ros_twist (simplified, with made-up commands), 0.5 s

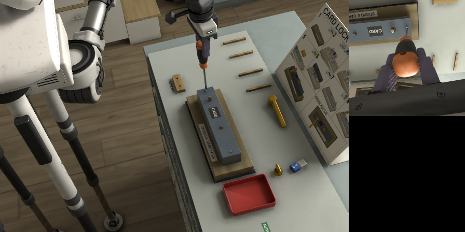R 608 41 1130, 0 1 -100, -13 99 1, 31. Base. Camera 374 -911 2013, 8 64 -77, 97 -24 -10

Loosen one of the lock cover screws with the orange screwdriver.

twist: {linear: {x: 0.000, y: 0.002, z: 0.001}, angular: {x: -0.01, y: 0.01, z: -2.20}}
gripper: {position: 0.023}
cmd_vel: {linear: {x: 0.000, y: 0.000}, angular: {z: 0.000}}
